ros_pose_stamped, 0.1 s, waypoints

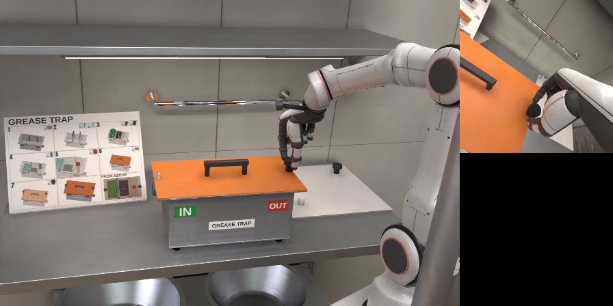R 571 -118 226, 1 0 -100, 92 -38 1, 24, tips 17 34 177, 25 97 178, 9 64 99, -14 59 88, -31 57 79. Base. Camera -352 786 761, 74 -55 -38, -58 -81 5
pose: {position: {x: 0.5707, y: -0.1182, z: 0.2257}, orientation: {x: 0.832, y: 0.555, z: 0.003, w: 0.003}}
gripper: {position: 0.0244}
thumb: {thumb_x: 0.0172, thumb_y: 0.0345, thumb_z: 0.1767}
index: {index_x: 0.0250, index_y: 0.0965, index_z: 0.1781}
middle: {middle_x: 0.0095, middle_y: 0.0639, middle_z: 0.0989}
ring: {ring_x: -0.0136, ring_y: 0.0594, ring_z: 0.0878}
little: {little_x: -0.0307, little_y: 0.0569, little_z: 0.0794}
base: {forward: 0.0000, left: 0.0000, turn_left: 0.000}

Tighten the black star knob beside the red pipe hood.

pose: {position: {x: 0.5708, y: -0.1188, z: 0.2262}, orientation: {x: 0.832, y: 0.555, z: -0.001, w: 0.001}}
gripper: {position: 0.0196}
thumb: {thumb_x: 0.0024, thumb_y: 0.0400, thumb_z: 0.1767}
index: {index_x: 0.0399, index_y: 0.0914, index_z: 0.1783}
middle: {middle_x: 0.0094, middle_y: 0.0639, middle_z: 0.0990}
ring: {ring_x: -0.0137, ring_y: 0.0593, ring_z: 0.0869}
little: {little_x: -0.0303, little_y: 0.0570, little_z: 0.0795}
base: {forward: 0.0002, left: -0.0004, turn_left: -0.001}
